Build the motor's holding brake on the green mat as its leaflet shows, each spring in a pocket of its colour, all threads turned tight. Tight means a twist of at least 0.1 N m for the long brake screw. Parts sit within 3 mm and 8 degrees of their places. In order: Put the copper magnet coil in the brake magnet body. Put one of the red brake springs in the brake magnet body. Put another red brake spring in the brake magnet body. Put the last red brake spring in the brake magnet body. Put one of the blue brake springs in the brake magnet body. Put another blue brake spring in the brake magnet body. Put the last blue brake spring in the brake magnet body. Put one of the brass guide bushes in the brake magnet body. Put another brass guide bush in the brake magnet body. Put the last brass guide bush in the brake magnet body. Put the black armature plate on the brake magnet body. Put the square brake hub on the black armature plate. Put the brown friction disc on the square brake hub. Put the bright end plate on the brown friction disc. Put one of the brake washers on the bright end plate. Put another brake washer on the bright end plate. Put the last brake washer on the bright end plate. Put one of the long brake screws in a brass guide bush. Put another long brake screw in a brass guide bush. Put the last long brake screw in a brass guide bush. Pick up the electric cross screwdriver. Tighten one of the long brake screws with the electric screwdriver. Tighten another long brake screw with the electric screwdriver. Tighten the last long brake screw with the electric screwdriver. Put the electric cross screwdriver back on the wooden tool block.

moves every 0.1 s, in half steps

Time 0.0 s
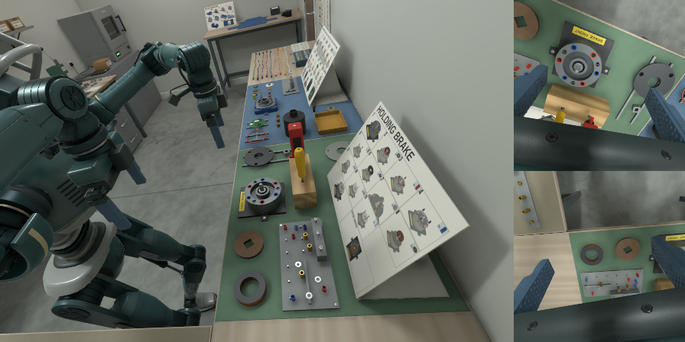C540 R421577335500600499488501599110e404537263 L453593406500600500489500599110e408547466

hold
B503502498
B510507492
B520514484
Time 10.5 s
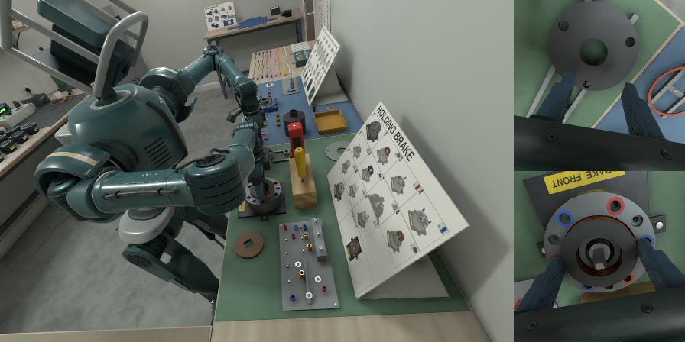C540 R475644398501600500503500600082e467567327 L472639461500600500470500595053e439571528

R500510500
R500504500500500500510
R500500500500500500508
hold
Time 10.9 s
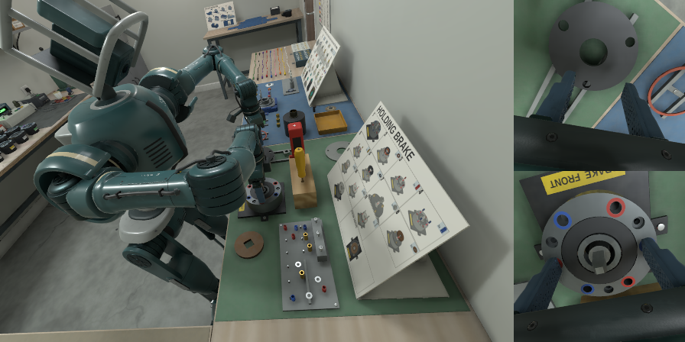C540 R475645399501600500503500600090e468568327 L472639461500600500470500595053e439571528

R500500500
R500500500
R498490499
R499474497
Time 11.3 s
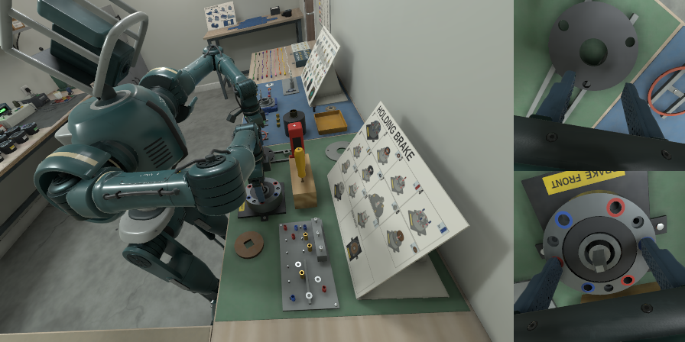C540 R474644398500600500503500600090e467568327 L472639461500600500470500595053e439571528

R504456491
R509448480500500500460
R518462458500500500460
R525486437500500500460
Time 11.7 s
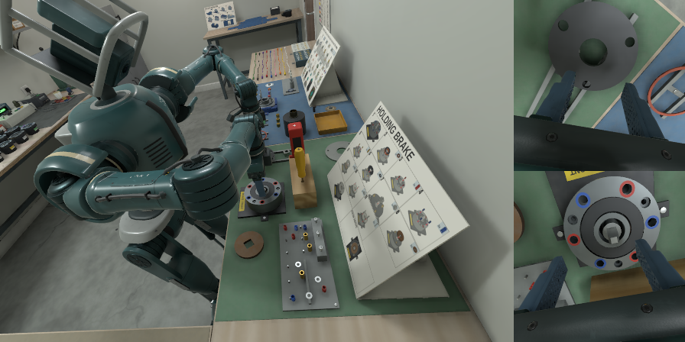C540 R477635392501600500503500600073e466563321 L472639461500600500470500595053e439571528

R530506421500500500460
R533520416500500500460
R533526416500500500460
R532524418500500500468
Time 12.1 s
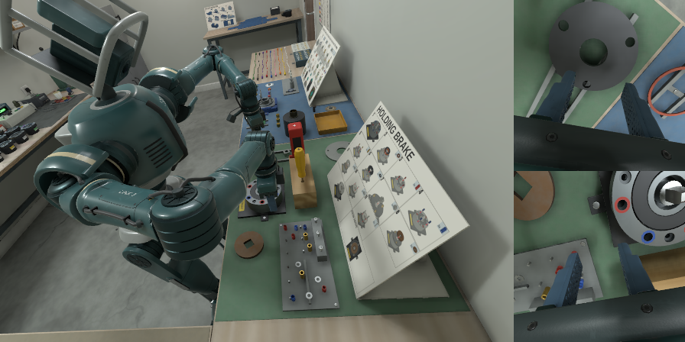C540 R485639374501600500503500600037e460565307 L472639461500600500470500595053e439571528

R527520429
R521516446
R514516467e491500487
R508516484
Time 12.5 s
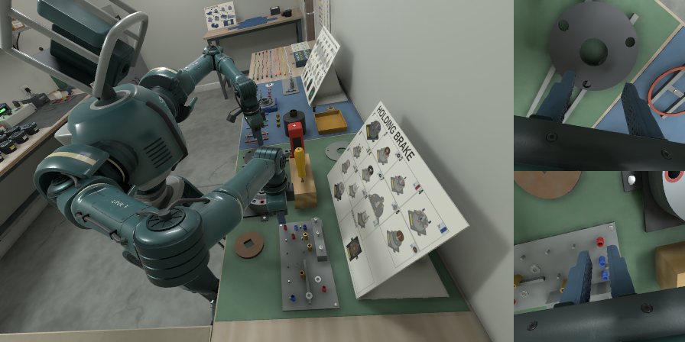C540 R489643363500600500503500600019e456567299 L472639461500600500470500595053e439571528

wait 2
R500500500
hold
R500502500
R501510503
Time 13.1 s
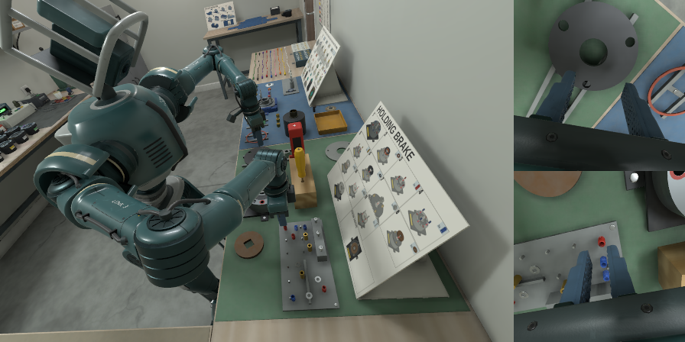C540 R489644363500600500504500600019e456567299 L472639461500600500470500595053e439571528

R501520503
R501530503502502501500
R501538503
R501532503
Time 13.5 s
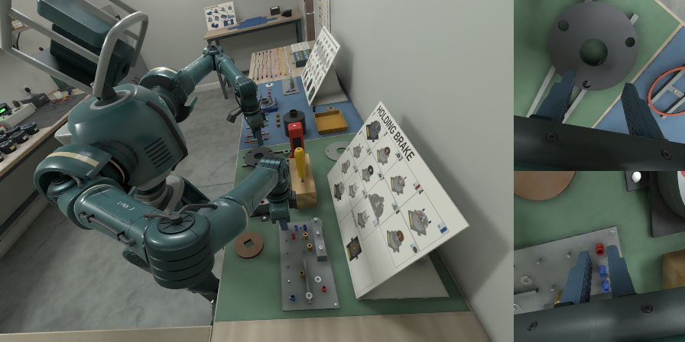C540 R489651364500600501504499600019e457570300 L472639461500600500470500595053e439571528

R499520502
R500508500
hold
hold
R500500500500500500481
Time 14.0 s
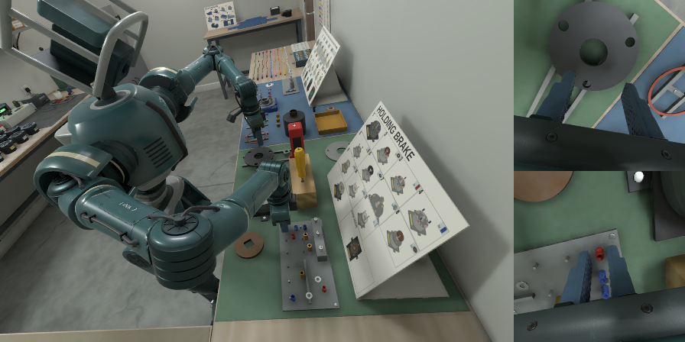C540 R489653364500600501504499600019e457572301 L472639461500600500470500595053e439571528

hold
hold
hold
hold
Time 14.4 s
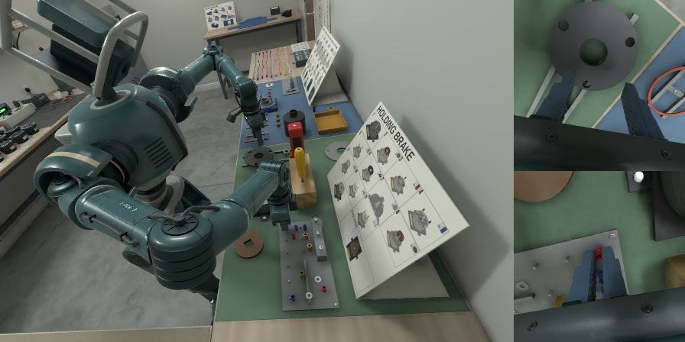C540 R489653364500600501504499600009e457572301 L472639461500600500470500595053e439571528

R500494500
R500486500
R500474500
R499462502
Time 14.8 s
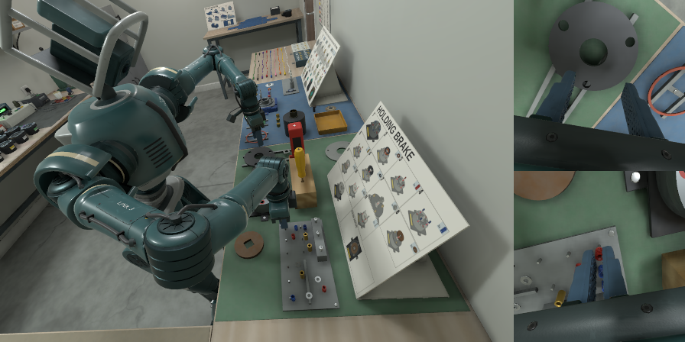C540 R489648364500600501504499600009e456570300 L472639461500600500470500595053e439571528

R491444514
R482434529
R467446555
R453466577
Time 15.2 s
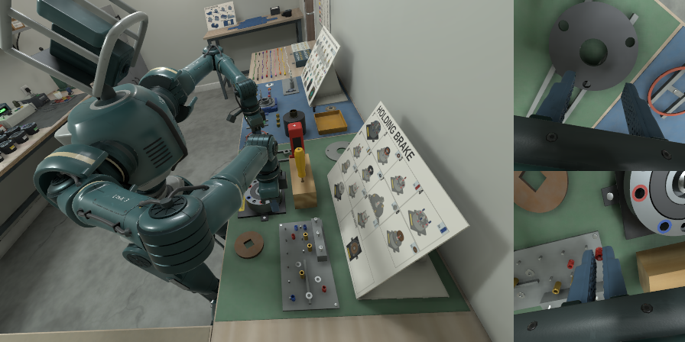C540 R484637373500600501504499600009e457564302 L472639461500600500470500595053e439571528

R445478589497498501500e532476564
R446480592
R446480592
R445480589500500500500
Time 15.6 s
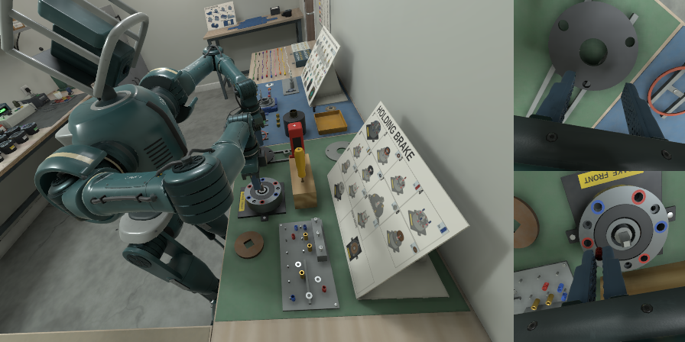C540 R472632393500600499504501600009e464560318 L472639461500600500470500595053e439572528

R450492578
R460508565
R475528544
R486540524
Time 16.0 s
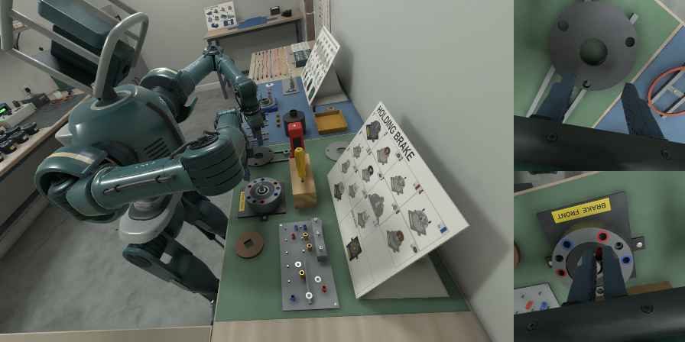C540 R464635405500600499504501600009e468561332 L472639461500600500470500595053e439572528

R494538508
R499528502
R500514500
hold
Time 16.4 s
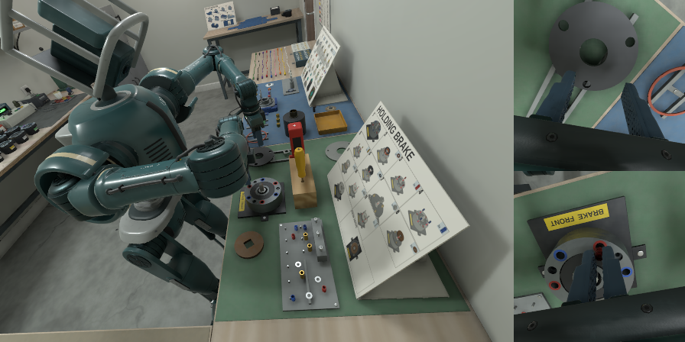C540 R463640405501600499504501600009e468564334 L472639461500600500470500595053e439572528

hold
R500506500
R501512503
R501512503
R500510500
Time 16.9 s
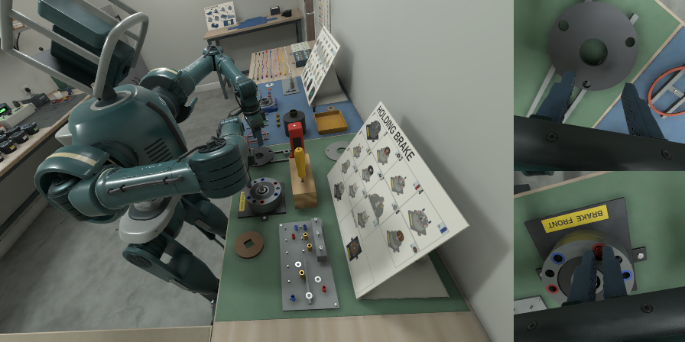C540 R463642406500600499504501600009e468566334 L472639461500600500470500595053e439572528

hold
hold
hold
R500510500
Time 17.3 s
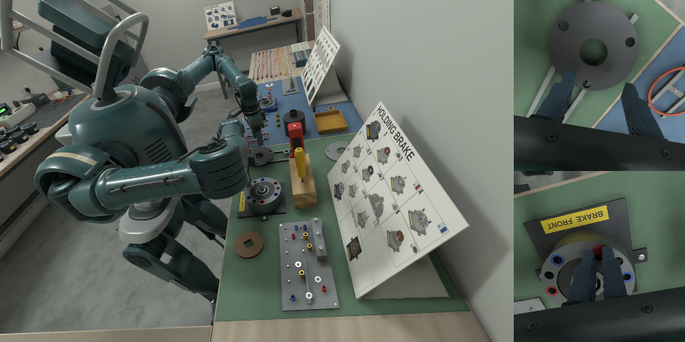C540 R463643406501600499504501600009e468566334 L472639461500600500470500595053e439572528

R500518500
R500514500
R500506500500500500510
hold
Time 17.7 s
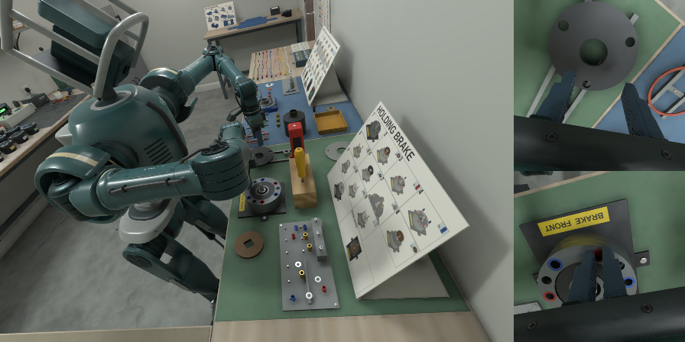C540 R463646406501600499504501600011e469568335 L472639461500600500470500595053e439572528

hold
hold
R500496500
R500486500
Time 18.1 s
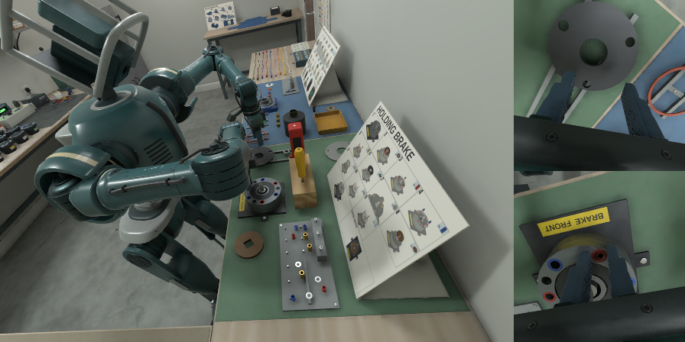C540 R463645406501600499504501600019e469567335 L472639461500600500470500595053e439572528

R504472497
R509456485
R519452469
R532470446
